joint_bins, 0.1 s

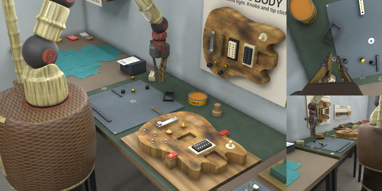R joints -18 32 32 77 0 39 109, 634 201 895, 0 0 -100, -100 2 0, 15. Torso joints 288. Base. Camera -165 -1270 1695, 38 79 -47, 90 -44 -2

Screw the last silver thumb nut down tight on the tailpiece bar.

133 122 131 135 128 124 86 0 128 128 128 128
